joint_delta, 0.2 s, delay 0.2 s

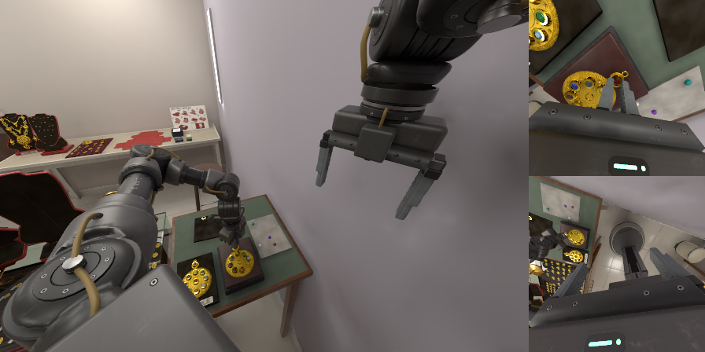R joints 158 -10 -117 90 -39 66 -154, 380 75 538, 0 0 -100, 0 -100 0, 110. L joints 84 65 -111 115 -67 -13 60, 392 426 75, 0 0 -100, 98 21 0, 13. Torso joints 881. Base. Camera 119 56 716, 65 52 -56, 62 -78 0

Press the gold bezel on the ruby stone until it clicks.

R498496496494501503497500 L482493492480524492485500 B500500500
